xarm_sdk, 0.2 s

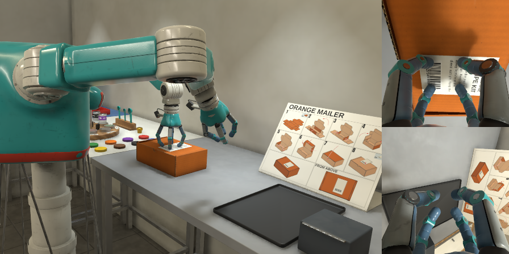R 515 -146 203, 51 28 -81, 84 -35 41, 28, tips 0 -20 123, 21 0 123, 0 21 123, -20 0 123. L 428 186 91, 1 1 -100, 30 96 1, 51, tips 0 32 123, 32 0 123, 0 -32 123, -31 0 123. Base. Camera 131 -1082 448, 28 94 -21, 96 -28 4
right.set_servo_cartesian([515.1, -146.0, 203.4, 153.5, -24.5, 79.1])
right.set_gripper_position(187)
right.move_thumb(0.0, -20.4, 123.2)
right.move_index(20.6, 0.0, 123.3)
right.move_middle(0.0, 20.7, 122.8)
right.move_ring(-20.2, 0.0, 122.9)
left.set_servo_cartesian([427.7, 185.7, 91.1, 179.5, 0.4, 162.8])
left.set_gripper_position(344)
left.move_thumb(0.0, 32.5, 123.0)
left.move_index(31.7, 0.0, 123.4)
left.move_middle(0.0, -32.1, 123.2)
left.move_ring(-31.4, 0.0, 122.8)
base.move(0.0, 0.0, 0.0)

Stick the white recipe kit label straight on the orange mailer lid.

right.set_servo_cartesian([515.6, -145.9, 203.2, 153.5, -24.5, 79.0])
right.set_gripper_position(188)
right.move_thumb(0.0, -20.4, 122.5)
right.move_index(20.3, 0.0, 122.7)
right.move_middle(0.0, 20.9, 122.9)
right.move_ring(-21.2, 0.0, 123.1)
left.set_servo_cartesian([425.1, 186.3, 85.4, 179.7, -0.6, 162.7])
left.set_gripper_position(346)
left.move_thumb(0.0, 32.6, 123.2)
left.move_index(32.0, 0.0, 123.4)
left.move_middle(0.0, -31.4, 123.2)
left.move_ring(-33.4, 0.0, 124.8)
